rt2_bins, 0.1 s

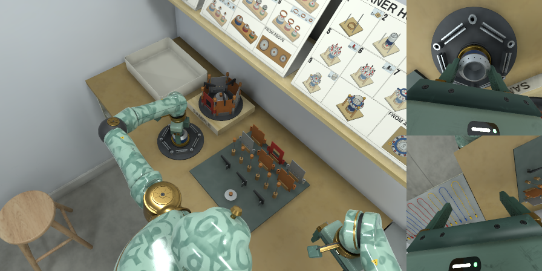R 402 -88 323, 0 0 -100, 0 100 0, 110. L 286 644 42, 0 0 -100, 56 83 0, 65. Base. Camera 21 -150 1169, 25 53 -81, 90 -45 -1

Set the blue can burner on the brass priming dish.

0 128 128 128 128 128 128 0 128 128 126 128 128 128 128 128 128 128
